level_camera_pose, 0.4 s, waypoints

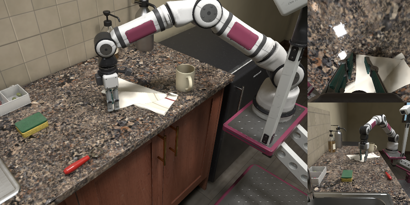R -166 641 848, 0 100 0, -35 0 94, 32. Camera 669, 0 60 80, 100 1 0
R458660462500600500465500594032

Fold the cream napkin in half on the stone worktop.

R459663462499600500466500594031
